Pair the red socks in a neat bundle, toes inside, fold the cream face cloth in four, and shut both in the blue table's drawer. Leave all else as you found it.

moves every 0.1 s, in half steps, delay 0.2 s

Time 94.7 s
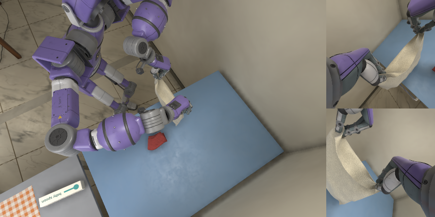C568 R523683321537593507558472577000t515530623i520544623m505543624r488547622e423650279 L498683362491600498403490480000t515471623i522458622m504456624r487454621e502618427

hold
hold
hold
hold
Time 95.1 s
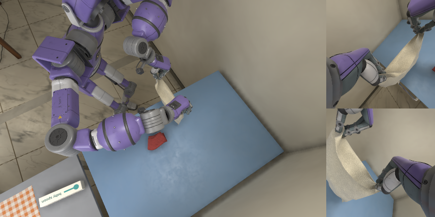C568 R523683321537593507558472577000t515530623i520544623m505543624r488547622e423650279 L498683362491600498403490480000t515471623i522458622m504456624r487454621e502618427

hold
hold
hold
hold
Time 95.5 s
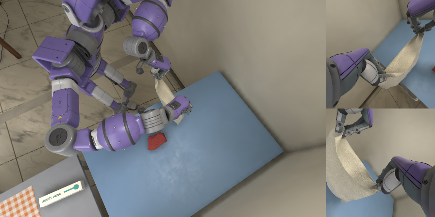C568 R523683321537593507558472577000t515530623i520544623m505543624r488547622e423650279 L498683362491600498403490480000t515471623i522458622m504456624r487454621e502618427

hold
hold
hold
hold
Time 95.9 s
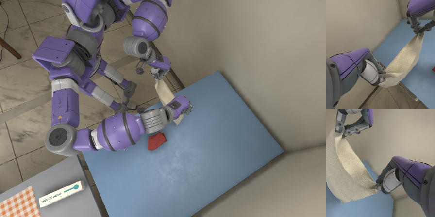C568 R523683321537593507558472577000t515530623i520544623m505543624r488547622e423650279 L498683362491600498403490480000t515471623i522458622m504456624r487454621e502618427

hold
hold
hold
hold
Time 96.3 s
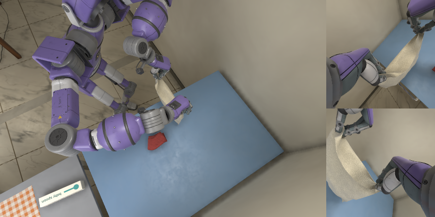C568 R523683321537593507558472577000t515530623i520544623m505543624r488547622e423650279 L498683362491600498403490480000t515471623i522458622m504456624r487454621e502618427

hold
hold
hold
hold
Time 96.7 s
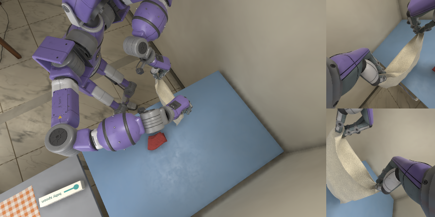C568 R523683321537593507558472577000t515530623i520544623m505543624r488547622e423650279 L498683362491600498403490480000t515471623i522458622m504456624r487454621e502618427

hold
hold
hold
hold
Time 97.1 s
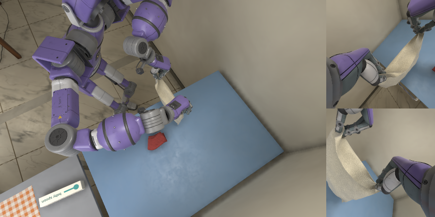C568 R523683321537593507558472577000t515530623i520544623m505543624r488547622e423650279 L498683362491600498403490480000t515471623i522458622m504456624r487454621e502618427

R512516496495500503500 L512528496502500495500
R526534494492502506500 L523556493503500489500
R539544498493502508500 L534566496503500487500
R547542508494502505500 L540560504502500490500
R554540522 L548552518501500493500
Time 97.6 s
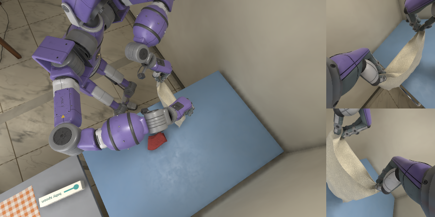C568 R528689320533594503559477577000t515530623i520544623m505543624r488547622e429651280 L503692361497600500402497479000t516471623i522458623m504456624r487454621e504622424

R560540534501500497500 L557546532e517520529
R566546541504500495500 L562546538e519518542
R568550541504500495500 L563548540
R565554539504498495500 L561554536
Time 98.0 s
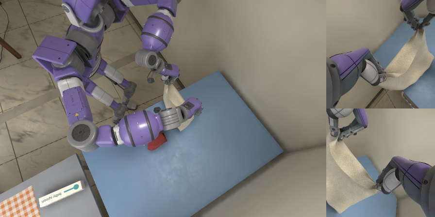C568 R540698326533594503559477577000t515530623i520544623m505543624r488547622e441654285 L514702366500600500402500479000t516471623i522458623m504456624r487454621e507627429

R559558537505498493500e554536535 L556556534
R555562533505498493500 L552560532
R549562531505498493500 L549558529
R542562526506498495500 L540560526
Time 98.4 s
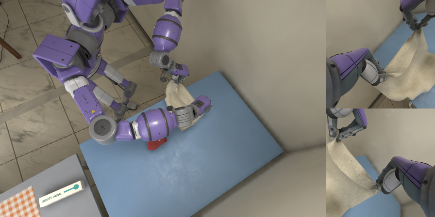C568 R553710334537593507557472577000t515530623i520544623m505543624r488547622e453662293 L526714373499600500402499480000t516471623i522458623m504456624r487454621e511634436

R536556522506500495500 L534554523e508528512
R522534513 L521534514
R507512505501500497500
hold
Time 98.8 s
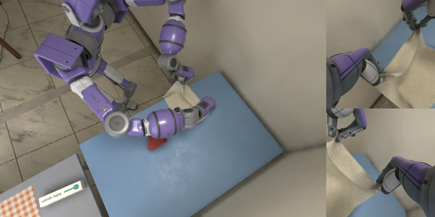C568 R560720339539591511556467576000t515530623i520544623m505543624r488547622e458671299 L533724378499600500402499480000t516471623i522458623m504456624r487454621e513640439

hold
L500500500
hold
hold
hold
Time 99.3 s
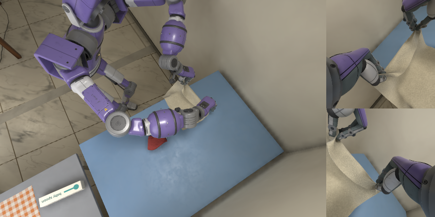C568 R561721339540591511555467576000t515530623i520544623m505543624r488547622e459672300 L533725378500600500402500479000t516471623i522458623m504456624r487454621e513640439

hold
R477468482496500502500 L478472484
R454438467494502505500e460440453 L454444467
R440420457492504506500e449428448 L441430458
R438424458493502508500e446436456 L441432458
R443430459495502507500e450448463 L446436460
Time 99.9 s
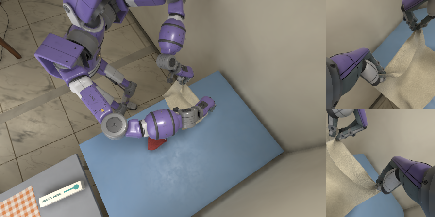C568 R557715336539592508556469577000t515530623i520544623m505543624r488547622e455667295 L529719375500600500402500479000t516471623i522458623m504456624r487454621e512637437

R445436458495502507500 L446442460
R442442458494502505500 L446448460
R442444458494500505500 L448450459e477468460
R441454458496500505500 L449454461
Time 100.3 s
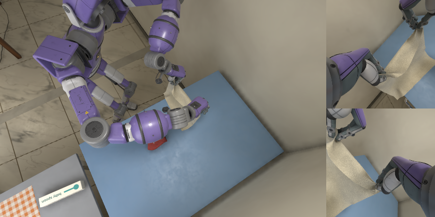C568 R544700327535594503559476577000t515530623i520544623m505543624r488547622e444655286 L517706367500600500402500479000t516471623i522458623m504456624r487454621e508630430

R449460461497500504500 L453462466
R468482476497502504500 L471482479
R495502494 L495504494
R520522512500500500500 L519522511
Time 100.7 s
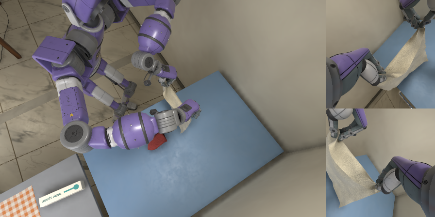C568 R532690318532595500560480577000t515530623i520544623m505543624r488547622e432650282 L507696359500600500402500479000t516471623i522458623m504456624r487454621e504624421

R536530522504498498500 L532528519
R550536533505498497500 L544534529
R563542540504498495500 L556540534
R567548540504498495500e563524531 L560546539e520522539
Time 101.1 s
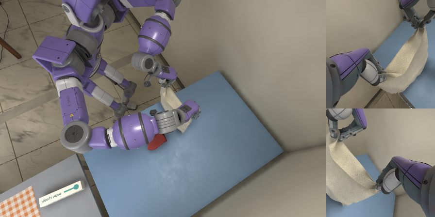C568 R534693319532595500560480577000t515530623i520544623m505543624r488547622e434652282 L509699360500600500402500479000t516471623i522458623m504456624r487454621e505626422

R565554539506498495500e560528534 L559550537e515520537
R562558538506498495500 L556556534
R556560534505498493500 L552556532
R549554529504500494500 L546552528
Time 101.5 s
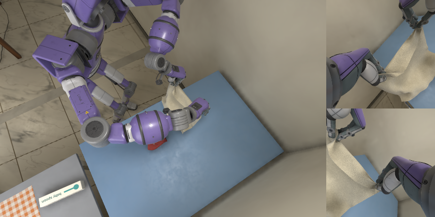C568 R547702328535594505558475577000t515530623i520544623m505543624r488547622e447657288 L520708367499600500402499479000t516471623i522458623m504456624r487454621e509631430

R540554525504500495500 L540552525
R536552522504498495500 L533550521
R530548519506498495500 L527546518
R517530511 L516528510
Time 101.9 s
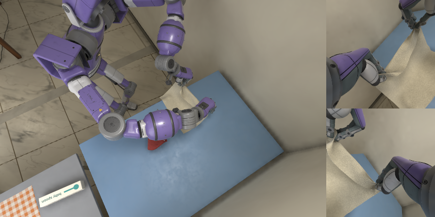C568 R558714334538592508557470577000t515530623i520544623m505543624r488547622e457666296 L530720373499600500402499479000t516471623i522458623m504456624r487454621e512638435

hold
L500498500
hold
hold
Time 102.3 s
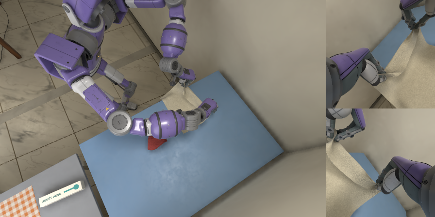C568 R562721337540591511555467576000t515530623i520544623m505543624r488547622e460673301 L534726375499600500402500479000t516471623i522458623m504456624r487454621e513642437

hold
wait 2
R499504498 L503504501
R489522492497498504500 L513520507499504498500e501504502
R478540484495496507500 L518534513499508498500
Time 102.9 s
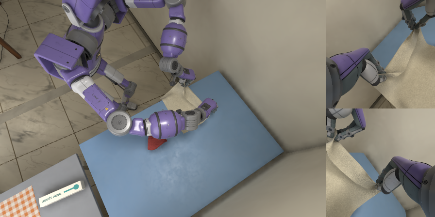C568 R562721337540591511555467576000t515530623i520544623m505543624r488547622e460673301 L534726375500600500402500479000t516471623i522458623m504456624r487454621e513642437

R462542474492494511500e486502487 L498532501501512497500
R451530466493492513500e477492478 L469522482501516497500
R442524462492490515500 L448518468501518497500
R440528461491490518500 L442518466501518497500e502536486
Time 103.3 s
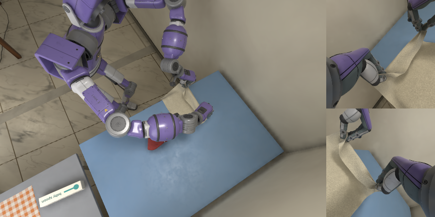C568 R556728333534594508554473579000t515530623i520544623m505543624r488547622e458674299 L535732376501600500401501486000t516471623i522458623m504456624r487454621e513644437

R446530465489490519500 L442522466499520498500e503558492
R449536466489490519500 L446526469499518498500e502566495
R455538469492492515500 L452530473499516498500e498558487
R460538474493494513500 L459530476501514497500e496546484
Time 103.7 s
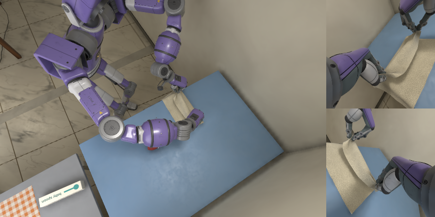C568 R543735324521598503551486585000t515530623i520544623m505543624r488547622e453672294 L522736368503600500400503501000t516471623i522458623m504456624r487454621e513654433

R473534482496496509500 L471530483499510498500e495544491
R484534490496496506500 L481532489499506498500e495548498
R491534496 L491532496e495540498
R494532496 L494528496
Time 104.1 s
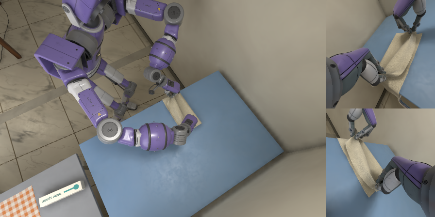C568 R536741320514599501549492587000t515530623i520544623m505543624r488547622e451673293 L516742365504600500400504508000t516471623i522458623m504456624r487454621e513662431

R495520496 L496518497
hold
R500502500
hold
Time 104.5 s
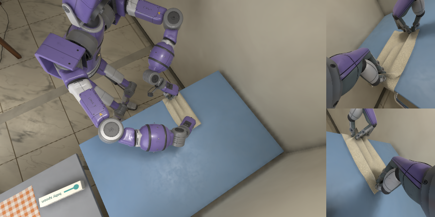C568 R535746320514599500548493588000t515530623i520544623m505543624r488547622e451676294 L514747364505600500401505509000t516471623i522458623m504456624r487454621e512668430

hold
R499502498t501509498i500495498r500501500 L498500501t501485496m500502498r500499501
R498502496t500505499i501502501m499506501r499506501 L496500500t501492498i499498501m499493501r499491502
Rt500498501i502516503m499517502r499515501 L494500501t500506500i500479504m499476503r499481502
R498500496498500501500t500492501i501525502m499526501r499523500 L494500501501500502500t500516501i501463504m500467502r498468500
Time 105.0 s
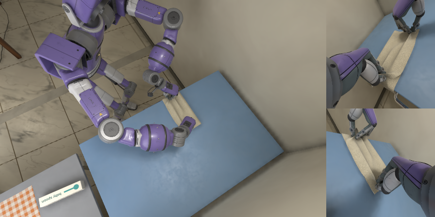C568 R535747319514599500548493588000t515530623i520545624m504545624r487548622e451676294 L514747364505600499401505509000t515470623i522457623m504455624r487451622e512668430

R498500496i500524501r500518499 L494500501t499519501i501467501m501475500r501477500
R498500496i500516499m500512500r501510499 L494500501i498484499m501487499r502489498
R498500496i500506499r501504499 L493500499t500505500i498492498m500493499r502494499
Ri500501500 L493500499
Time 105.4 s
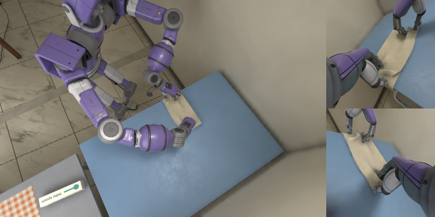C568 R535747319513599499548494588030t515524624i521568626m503569625r487569622e451676294 L513747364504600500400504509046t515485624i523423626m504424626r486423623e512668430

R498500496 L493500499
R498500496498502501500 L494500501i500499500
R498500496 L494500501m500499500
R499498498 L494500501499500503500
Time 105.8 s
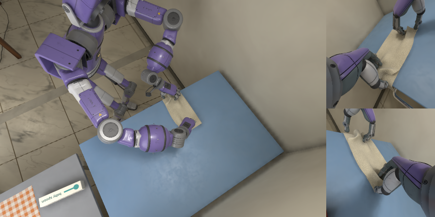C568 R534747318513599499548494588034t515522624i521571625m504571625r488572621e450676294 L512747364504600500400504509054t515488624i521419625m504419625r488419622e511668430

R498500496 L494500501
R498500496 L494500501
R498500496498500501500 L494500501
R498500496 L493500499
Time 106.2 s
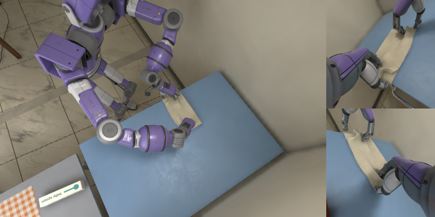C568 R534747317513599499549495587034t515522624i521571625m504571625r488572621e450676293 L510747365503600499400503509054t515488624i521419625m504419625r488419622e511669430

R498500496 L494500501
R498500496 L494502501
R498500496 L494502501501500502500
R498496496498500501500 L494496501
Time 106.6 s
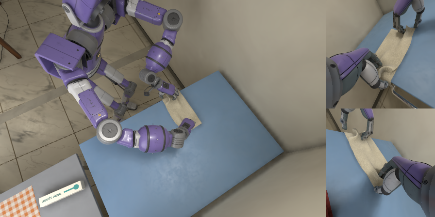C568 R533747316512599498549496587034t515522624i521571625m504571625r488572621e450675293 L509747365503600499400503509054t515488624i521419625m504419625r488419622e511669430

R498472496 L496472500e504480503
R499444498 L498444501e506462504
R500426500 L500426500e508452507
R499422503 L500420500e507452510
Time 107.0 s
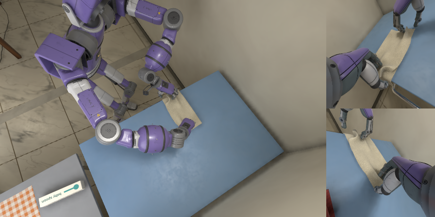C568 R533741316512599497549497587034t515522624i521571625m504571625r488572621e448672291 L508741365502600500400502509054t515488624i521419625m504419625r488419622e512665430

R500416500 L500416500e505448511
R500422500 L500422500e504454512
R500450500 L500450500e502472508
R500482500 Le501488502
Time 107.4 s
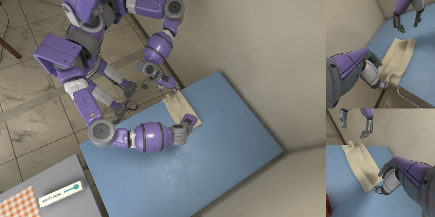C568 R533726316512599497549497587034t515522624i521571625m504571625r488572621e447666289 L508726365502600499400502509054t515488624i521419625m504419625r488419622e513658432

hold
hold
R460492487494524514500t500497500i500503500m500503500r500503500 L514496536499514498500t500497500i500503500m500503500r500503500
R422490475487548527500t500492500i500508500m500509500r500509500 L528494573498528496500t500491500i500508500m500508500r500508500
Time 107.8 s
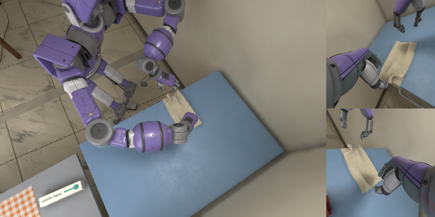C568 R533722316512599497549497587034t515522624i521571625m504571625r488572621e446663288 L508722365502600500400502509054t515488624i521419625m504419625r488419622e513654433

R409496472486556530500t500489500i500511500m500511500r500511500e434454467 L534492593498534496500t500497500i500501500m500501500r500505500e504476635
R416514476488550529500i500508500e446468478 L534492593498534496500t500492500i500504500m500501500r500505500e492476639
R429534476491540522500e461486484 L534494588498534496500t500498500i500503500m500504500r500504500e477478640
R438548475492534520500 L537494589498534496500t500497500m500505500r500504500
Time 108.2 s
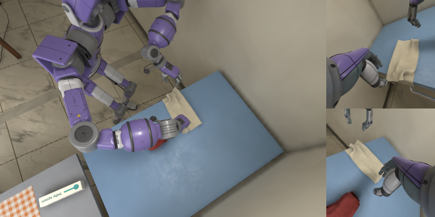C568 R518721311493599488572513568051t515514624i521580626m504580626r487581621e437656283 L513721379504600498404505527045t515483624i521423625m504423625r488425622e514651450

R442552478493532517500 L536492592500534496500t500497500i500504500m500505500
R446548483493528517500 L536492592500534496500i500501500m500501500
R465532489495518512500 L535494590498532496500t500490498i500505499m500502499e425494626
L533494582498530496500t500501500i500499500m500501500e422504607
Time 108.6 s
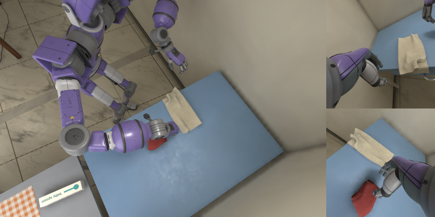C568 R504731306476596486584527547056t515511624i521582625m504582625r487583621e429655280 L521719398506600496414508550036t515478624i521428625m504428625r488429622e507648480

R499502498500500500500 L520496553499520498500t500495499i500504500m500502500
L508498521t500503501i500500501
Lt500497500i500502500
Lt500503501i500499500
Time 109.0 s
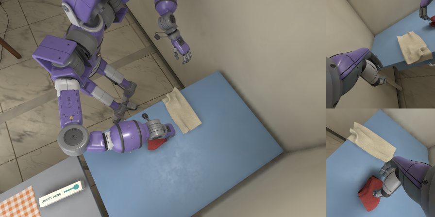C568 R501733305472595486585531543056t515511624i521582625m504582625r487583621e427656280 L526718411507600493424510565029t515474623i521430625m504429625r488429622e493649501

R501502502
R501514502
R501530502
R501538502
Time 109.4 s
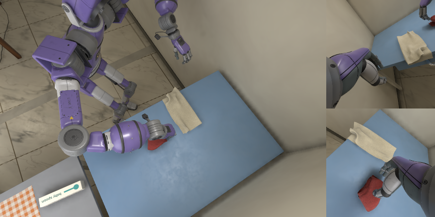C568 R501734305472595486585531543056t515511624i521582625m504582625r487583621e427656280 L526718411507600494424510564031t515476624i521430625m504430625r488429622e493648501

R501540502
R501540502
R501538502t500504500i500497500m500497500r500497500
R501524502496500506500t500506500i500495500m500495500r500495500
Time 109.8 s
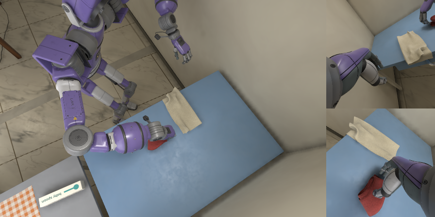C568 R501741305472595486585531543056t515511624i521582625m504582625r487583621e429659281 L526718411507600494424510564031t515476624i521430625m504430625r488429622e493648501

R500508500494500510500t500506500i500495500m500495500
R497504499493500513500t500504500i500495500m500495500r500495500
R496504497494500514500t500504500i500495500m500495500r500495500
R496504497492500515500i500495500m500495500
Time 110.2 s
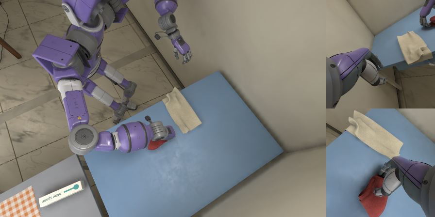C568 R501745306467593484583537542045t515517624i521576625m504577625r488578621e433660282 L526718411507600494424510564031t515476624i521430625m504430625r488429622e493648501

R496504497492500515500t500503500i500495500m500495500r500496500
R496504497492500515500t500504500i500496500m500495500r500496500e528494511
R496504497492500515500i500496500m500495500r500496500
R497504499493500513500t500504500i500496500m500495500r500496500
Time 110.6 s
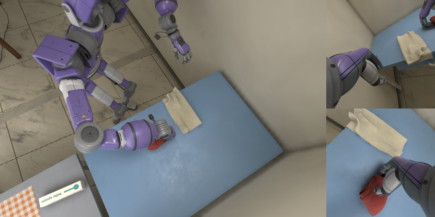C568 R501745305459589480579546540036t515520624i521570625m504571625r488573621e437660284 L526718411507600494424510564031t515476624i521430625m504430625r488429622e493648501

R497504499493500513500t499504500i500496500m500495500r500496500
R497502499494500514500t499504500i500496500m500495500r500496500
R497502499494500514500t500504500i500496500m500496500r500496500
R499502498493500513500t500505500i500496500m500496500r500496500
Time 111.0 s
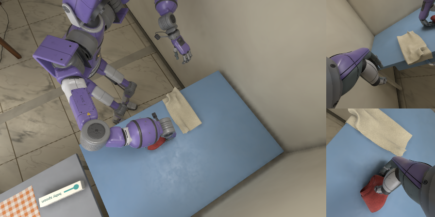C568 R500746305451584475575555538025t515524624i521565625m504564625r488568621e442659286 L526718411507600494424510564031t515476624i521430625m504430625r488429622e493649501

R500504500491500513500t500505500i500496500m500496500r500496500
R497504499492500515500t500505500i500496500m500496500r500496500
R497504499494500514500t500505500i500496500r500496500
R497504499494500514500t500506499i500496500r500496500
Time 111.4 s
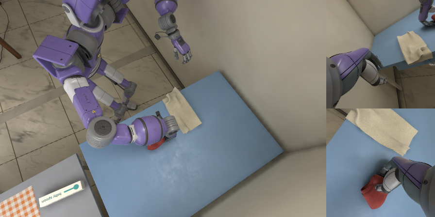C568 R499746304442576471568565534015t515529625i521560625m504558625r488562621e449660289 L526718411507600494424510564031t515476624i521430625m504430625r488429622e493649501

R497502499493500513500t500507500r500496500
Rm500500501r500496500
Ri500499500m500501501
Rt500509497i500494499m500498500r500493500
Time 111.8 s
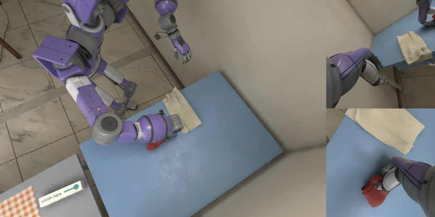C568 R499746304436570468563571531011t515531625i521557626m504556624r488558621e452660292 L526718411507600494424510564031t515476624i521430625m504430625r488429622e493649501

Rt501515496i500491498m500496499r500493500
Rt501514496r500494500
R500488500502500499500t500510497i499494498
R499458498505500493500t500509497r500498500e478472484
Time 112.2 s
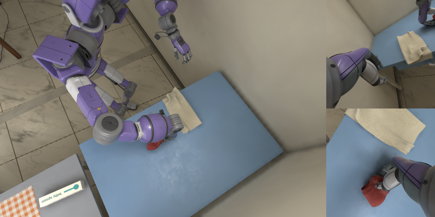C568 R499746304436570468563571531007t515533625i522555626m504555625r487550622e453660292 L526718411507600494424510564031t515476624i521430625m504430625r488429622e493649501

R497430499508500485500t500508498i499495498m501497499e456458471
R495416503511500477500t500507498i500496499m501498499e439456464
R490414507515500472500e424466460
R489410510518500466500t500507498i500497499e411468462
